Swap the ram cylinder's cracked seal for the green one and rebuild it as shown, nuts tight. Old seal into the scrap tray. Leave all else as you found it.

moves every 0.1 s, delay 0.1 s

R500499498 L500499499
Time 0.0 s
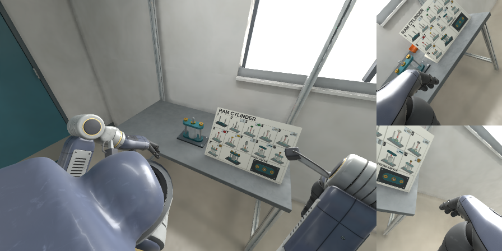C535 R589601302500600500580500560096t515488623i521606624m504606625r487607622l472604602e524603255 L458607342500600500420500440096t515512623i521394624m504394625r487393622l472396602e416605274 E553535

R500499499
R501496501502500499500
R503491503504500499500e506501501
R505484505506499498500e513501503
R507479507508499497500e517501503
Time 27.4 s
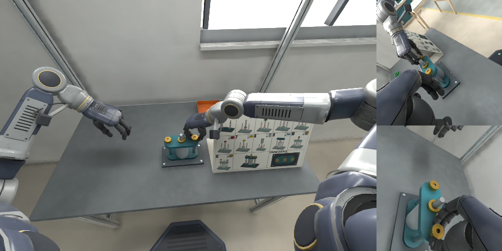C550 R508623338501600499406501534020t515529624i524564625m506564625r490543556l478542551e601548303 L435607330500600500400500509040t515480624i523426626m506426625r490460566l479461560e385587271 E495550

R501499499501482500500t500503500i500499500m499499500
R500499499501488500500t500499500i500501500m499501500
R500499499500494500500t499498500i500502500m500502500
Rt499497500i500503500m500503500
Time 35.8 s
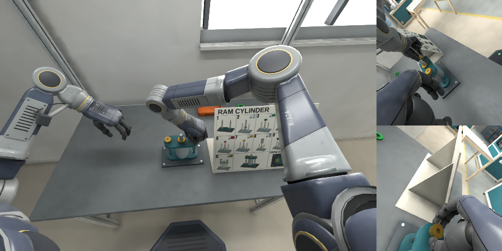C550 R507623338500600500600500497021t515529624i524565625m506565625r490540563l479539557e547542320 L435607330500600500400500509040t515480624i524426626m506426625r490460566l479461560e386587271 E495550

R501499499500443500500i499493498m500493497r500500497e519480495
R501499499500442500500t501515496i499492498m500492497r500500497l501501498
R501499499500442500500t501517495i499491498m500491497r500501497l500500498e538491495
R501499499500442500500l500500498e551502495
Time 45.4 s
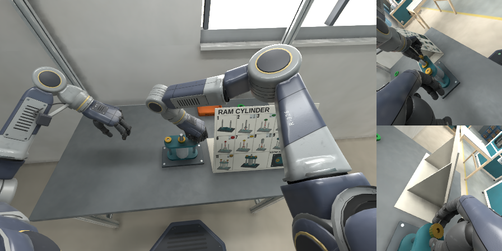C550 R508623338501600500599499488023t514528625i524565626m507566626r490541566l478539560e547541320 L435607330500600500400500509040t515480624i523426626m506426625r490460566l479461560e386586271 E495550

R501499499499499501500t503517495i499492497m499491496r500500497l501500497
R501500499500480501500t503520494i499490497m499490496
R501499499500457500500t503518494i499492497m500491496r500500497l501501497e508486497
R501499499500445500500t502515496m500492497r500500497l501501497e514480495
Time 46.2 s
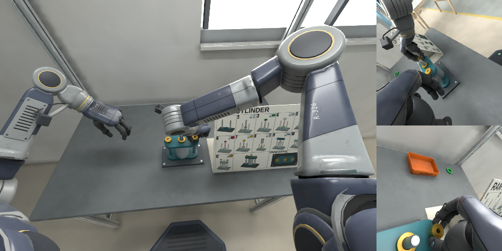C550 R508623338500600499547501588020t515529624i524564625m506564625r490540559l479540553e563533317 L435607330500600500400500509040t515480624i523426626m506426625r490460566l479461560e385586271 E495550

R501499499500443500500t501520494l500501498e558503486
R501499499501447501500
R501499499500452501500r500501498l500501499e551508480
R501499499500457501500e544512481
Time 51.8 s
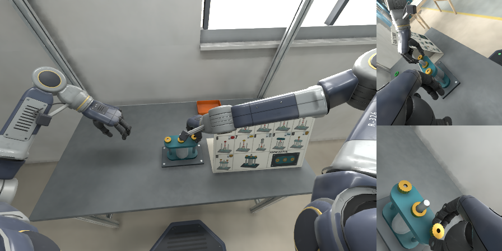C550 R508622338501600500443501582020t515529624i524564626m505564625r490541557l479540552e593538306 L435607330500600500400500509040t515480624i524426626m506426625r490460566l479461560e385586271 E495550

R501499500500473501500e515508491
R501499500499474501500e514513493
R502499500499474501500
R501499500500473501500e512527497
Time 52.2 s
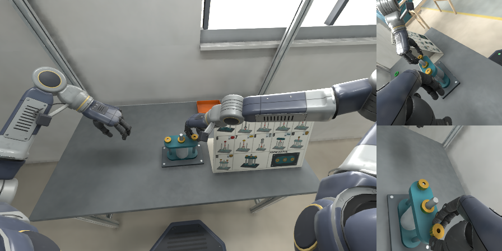C550 R508622338501600499418501557020t515529624i523564626m505564625r490542556l478541551e599540303 L435607330500600500400500509040t515480624i523426626m506426625r490460566l479461560e385586271 E495550

R501498500500473500500e511544499
R501498500500473500500e507553500
R501499499500480501500
R500499499500491501500
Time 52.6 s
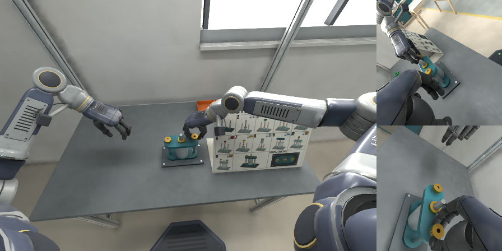C550 R508621338500600499402500519020t515529624i523564626m505564625r490542556l478541551e603560302 L435607330500600500400500509040t515480624i523426626m506426625r490460566l479461560e385586271 E495550

R500499499
hold
Rt499518494r500501499l500501500
R501492499
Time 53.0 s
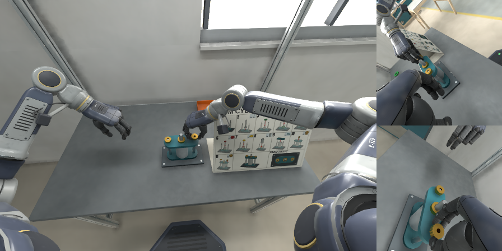C550 R508621338500600499402500517020t515529624i523564626m505564625r490542556l478542551e603560302 L435607330500600500400500509040t515480624i523426626m506426625r490460566l479461560e385586271 E495550

R501483498
R505484487500502500500
R512492473500503499500
R519501460501504500500
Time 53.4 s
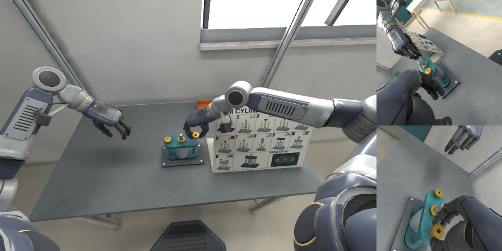C550 R509616334500600499402500519020t513529624i523564626m505564625r490543555l478542551e605558300 L435607330500600500400500509040t515480624i523426626m506426625r490460566l479461560e385586270 E495550

R523508452501505500500e527494467
R525519452500504500500e525499465
R525531458499503500500e522507466
R524540466t502519494e518516468 Le501499502
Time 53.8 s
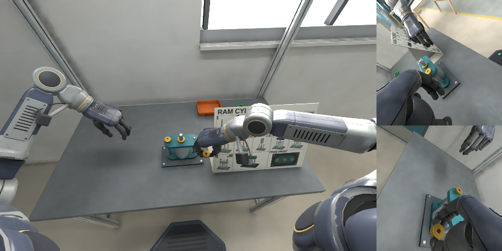C550 R521625313500600500403500526020t513529624i523564626m505564625r490543555l478542551e618557283 L435607330500600500400500509040t515480624i523426626m506426625r490460566l479461560e385586271 E495550

R523545473e513521471
R521547479e510522475
R517546483e506523480
R511540488e502520489 L508500500500505500500
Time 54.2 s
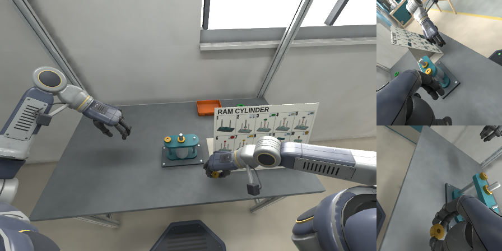C550 R529643304500600500403500526020t514529624i523564626m505564625r490543555l478542551e622564273 L435607330500600500400500509040t515480624i523426626m506426625r490460566l479461560e385587271 E495550

R505533494 L518502502500513500500e506492517
R502523499 L532502505500522500500e511483530
R500515500t501517495i499491497m500491496 L544503507500529500500e520479541
R500508499t501508498i500496499m500496499 L553505507500532500500e531482547
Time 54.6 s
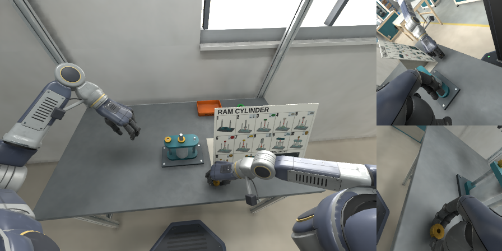C550 R531657302500600499403500526020t514529624i524564626m505564625r490543555l478542551e622573271 L448608332500600500408500539040t515480624i523426626m506426625r490460566l479461560e391580283 E495550

Rt500499500i500501500m500501500 L557507506501533500500e540484548
Rt500498500i499502500m500502500 L555509505501529500500e541482542
Rt500498500i499503500m500503500 L549510504500522500500e541486534
Rt500497500i500504500m500504500 L538508503500515500500e535495523
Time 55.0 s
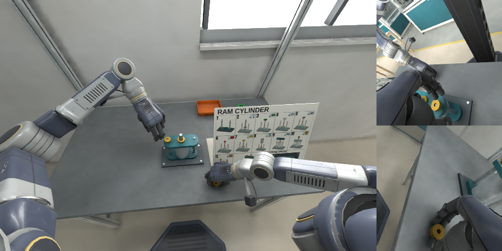C550 R530657302500600499403500526024t514526624i523565626m505566625r490543555l478542551e621574270 L469612335499600500430500572040t515480624i523426626m506426625r490460566l479461560e403575298 E495550

Rt500494500i500507500m500506500r500499502l500499501 L527506501501510499500e526499515
Rt501496500r500498506l501498505 L514503500501505499500
R499499499i500504500m501503500r500499504l501497505 L504501499
R499492499r500498504l501499505 L499500499500500500500
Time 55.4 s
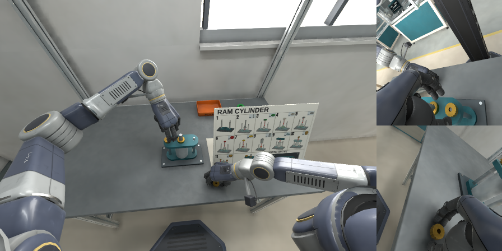C550 R530657302500600499403500526036t514522624i523572626m505572625r490541559l478540554e621574270 L480614336500600500440500580040t515480624i523426626m506426625r490460566l479461560e415573305 E495550

R499482499r500499505l500500503
R501471500500502500500i500499500l500500503
R503461501500504500500t500498500i500501500m500501500
R508455505500509500500t500490500i500510500m500510500r500500502
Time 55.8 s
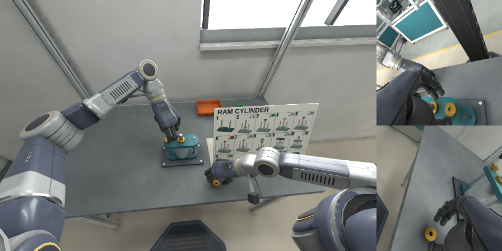C550 R531648302500600499404500528036t515521624i523573626m506573625r490540565l478540559e623569269 L480614336500600500440500580040t515480624i523426626m506426625r490460566l479461560e415573305 E495550

R515453509500516500500t500482500i500518500m500518500
R521453513500523500500t500483500i500517500m500517500
R525454516500528500500e504470466
R526458517500529500500e500469471
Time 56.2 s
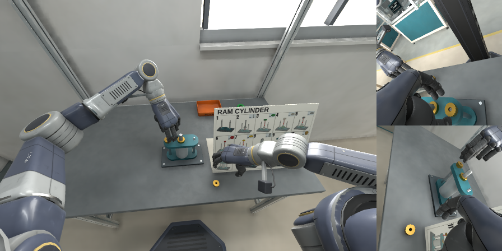C550 R540624308500600500418500558074t514503624i523592626m506592626r490540566l478539559e626553255 L480614336500600500440500580040t515480624i523426626m506426625r490460566l479461560e415573305 E495550

R523463515500526499500e499474477 L500499499
R518471512500521499500e498481485
R513480509500515500500e498486490
R507488504500508500500
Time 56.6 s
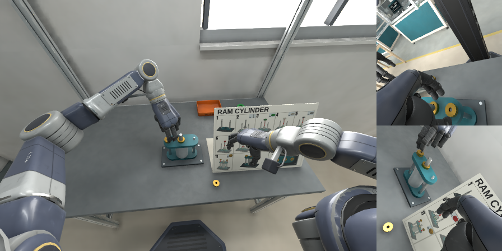C550 R548612314500600500441500581076t514501624i523593626m506593626r490540566l478539559e625543246 L480614336500600500440500580040t515480624i523426626m506426625r490460566l479461560e415573305 E495550

R503495501500503500500
hold
hold
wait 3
R498499499 L498500499
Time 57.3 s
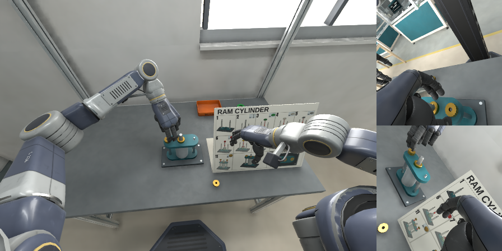C550 R549611314500600500443500582076t514501624i523593626m506593626r490540566l478539559e625543246 L480614336500600500440500580040t515480624i523426626m506426625r490460566l479461560e415573305 E495550

hold
hold
hold
L498510499t500498500i500502500m500501500
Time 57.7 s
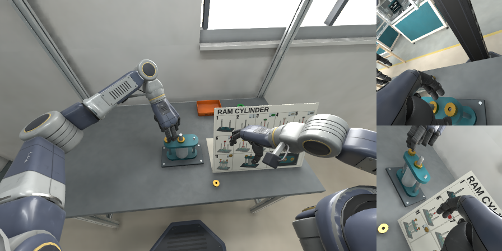C550 R549610314500600500443500582076t514501624i523593626m506593626r490540566l478539559e625543246 L479614336500600500440500580040t515480624i523426626m506426625r490460566l479461560e415573305 E495550

L498520499t500491499i500505499m500504499r500500499l500500499
L499520499t500495499i500503499m500503499r499500500l501500500
L499515499t500498500i500504500m500504500
L499509499t500492501i500510501m500510501r500500501l500500501
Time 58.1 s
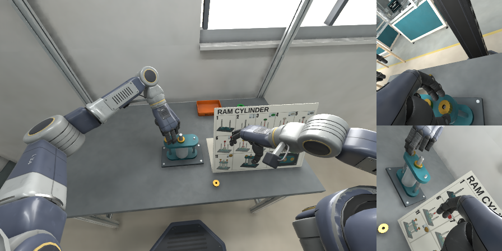C550 R549610314500600500443500582076t514501624i523593626m506593626r490540566l478539559e625542246 L479621336500600500440500580030t515474624i523430625m506429625r490460566l479461559e415578304 E495550

Lt500499500i500500501m500501500r501500500l500499500
Lt500490498i500504499m500504499r500499498l500500498
Lt501483495i499507497m500506497r500500497
Lt501483495m500507497r500500497l501500497
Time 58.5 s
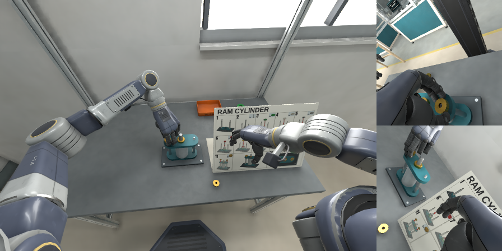C550 R549610314500600500443500582076t514501624i523593626m506593626r490540566l478539559e625543246 L479623336500600500440500580022t515471624i524434625m506433625r490460565l479461558e415578304 E495550

L500499498500496499500t501488496i499505498m500506498r500500497
L500499498501476500500t501487496i499507498m500507498r500500497l501499497e480504488
L500499498501454500500r500500497
L499499498500445499500i499506499r500500497l500500498e460516466
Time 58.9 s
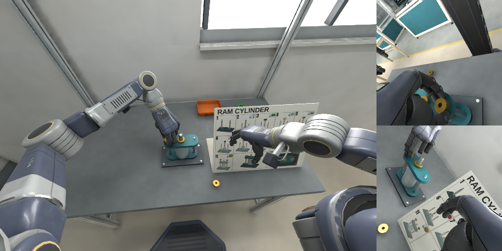C550 R549611314500600500443500582076t514501624i523593626m506593626r490540566l478539559e625542246 L479623336499600500428499570021t515470624i524435625m506434625r490460562l479460556e411579302 E495550

L499499498500444499500t501486496r500499497l500500498
L499499499500447500500t502485495m499508497l500500498e471508469
R500500499 L500499499500450499500t503483495i499508498m499509497r500499498l500499498
L500499499500452499500t503481494i498509497m500510496
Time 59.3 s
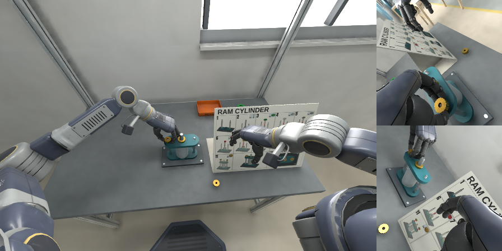C550 R549611314500600500443500582076t514501624i523593626m506593626r490540566l478539559e625543246 L479623336499600500400499495021t514470624i524435625m506434625r490459558l479460553e396585288 E495550

L500499499500454500500m500510496r499499499e492505488
L500499499500456500500i498509497r499499499l500499499
L500499499500455500500
L500499500500454500500
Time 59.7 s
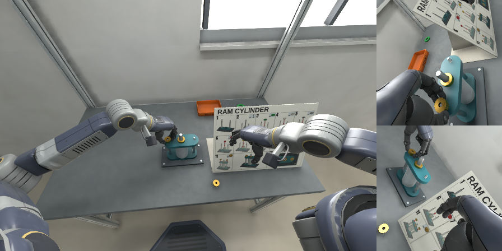C550 R549611314500600500443500582076t514501624i523593626m506593626r490540566l478539559e625543246 L479623336500600500427500432020t515469624i524435625m506434625r490458557l478459551e392587282 E495550

L500499500500451500500
L499499500500446500500
L499499500500443500500e548508534
L499499500500442501500
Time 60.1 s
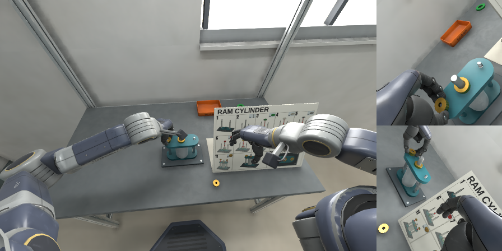C550 R549611314500600500443500582076t514501624i523593626m506593626r490540566l478539559e625543246 L479623336501600500493500400020t515469624i524435625m506434625r490458556l478458551e403592290 E495550

L500499500500448501500e545485534
L499499499500458501500e527451536
L498499499499465501500e519439531
L498499499499466501500e521444523
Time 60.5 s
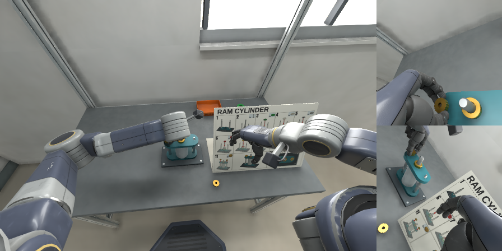C550 R549611314500600500443500582076t514501624i523593626m506593626r490540566l478539559e625542246 L480623336501600501563500422020t514469624i524435625m506435625r490458556l478458551e420584304 E495550

L498499499499458501500e528448518
L498499499499448500500e534454514
L498499499499443500500e530464509
Re499499502 L498498499499445500500t502484495i499507498m500507497r500499499e524476504
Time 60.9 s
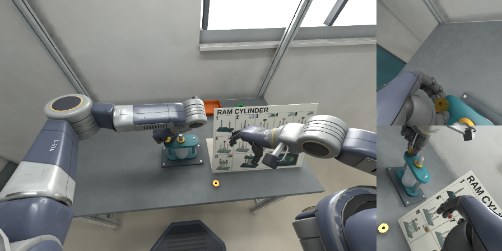C550 R549611314500600500443500582076t514501624i523593626m506593626r490540566l478539559e625542246 L479623336500600501597500475020t515470624i524435625m506435624r490458556l478458551e432562312 E495550

L498499499500462500500t501494498i500503499m500503499r500499500e513486501
L498499498500483500500t500501500i500499500m500499500r500501500e507488500
L500500496499494500500t500502500i500498500m500498500r500501500e515466498
L499500498499495500500t500502500i500496500m500497500e525446493
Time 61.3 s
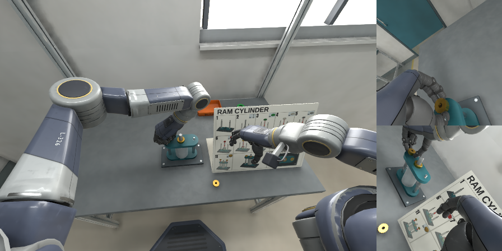C550 R549611314500600500443500582076t514501624i523593626m506593626r490540566l478539559e624542246 L479623336499600501595500531022t515472624i524435625m506434625r490458556l478458551e439554313 E495550

L498498500500496499500t500502500i500496500m500495500e519460493
Lt500502500m500497500e506487497
Lt500503500r500500502l500501501
L498500500r500501504
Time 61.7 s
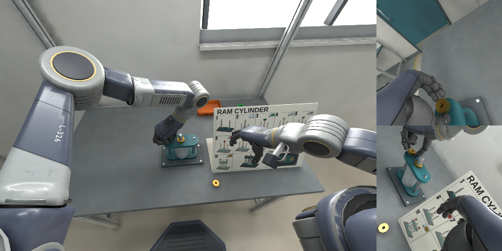C550 R549611314500600500443500582076t514501624i523593626m506593626r490540566l478539559e624542246 L479623336500600500593500536030t515475624i524430625m506430625r490458556l478458551e446539311 E495550

L499499500500504500500t500502500i500499500m500499500r500499505l501502505
L500499499500524500500r500501506l501501504
L500499498501546500500l501502504e495481494
L499499498500556500500r500501503l501501503e484483494
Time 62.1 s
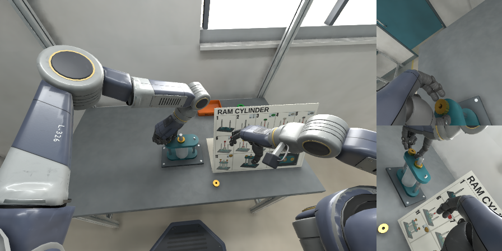C550 R549611314500600500443500582076t514501624i523593626m506593626r490540566l478539559e625542246 L479623336500600500598500521033t515477624i524429625m506429625r490459562l479460555e446538311 E495550

L498500498500558500500r500500502e470495496
L498500499500558500500r500500502l500500502e459504496
L499499499500558500500e454501491
L499499499500558499500e450499485
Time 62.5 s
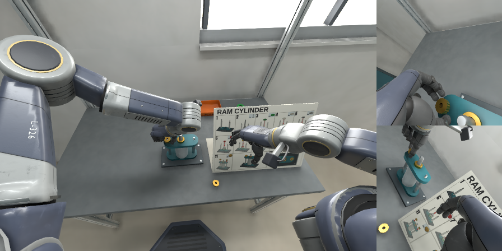C550 R549611314500600500443500582076t514501624i523593626m506593626r490540566l478539559e625542246 L479623336500600499572500430033t515477624i524429625m506429625r490460566l479462558e429534308 E495550

L500499498501557499500l500499501e445501480
L500499498501553499500
L499500499500549500500
L498500500500543500500e461502475
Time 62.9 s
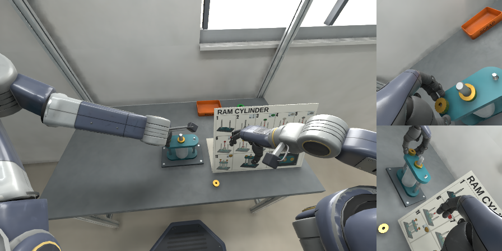C550 R549611314500600500443500582076t514501624i523593626m506593626r490540566l478539559e625542246 L480623335500600500505500400033t515477624i524429625m506429625r490460566l479461559e412534301 E495550

L498500500500535499500e466513479
L498500500500530499500e476512484
L498500500500528499500e482509487
L499500500500527500500e484512490
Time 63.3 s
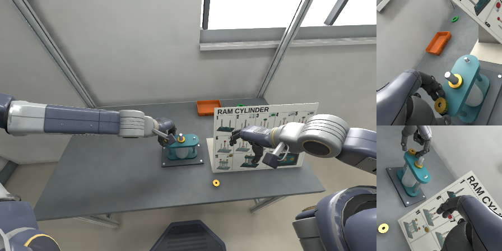C550 R549611314500600500443500582076t514501624i523593626m506593626r490540566l478539559e625542246 L479623335499600500450500414033t515477624i524429625m506429625r490460566l479461560e399536292 E495550

L499499500500527500500e488513493
L499499500500526500500
L499500501501526500500e487536496
L500500500501527499500e488555497
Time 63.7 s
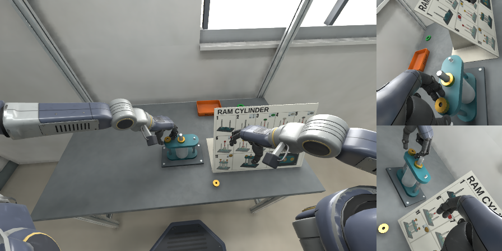C550 R549611314500600500443500582076t514501624i523593626m506593626r490540566l478539559e625542246 L479623336499600500420499440033t515477624i524429625m506429625r490460566l479461560e393542289 E495550

L500499499500533500500e496566500
Re501504501 L499499499500538500500e508565505
L499501498500542500500
L500501499500549501500t500495499i499502500m500501500r500500499l500500499
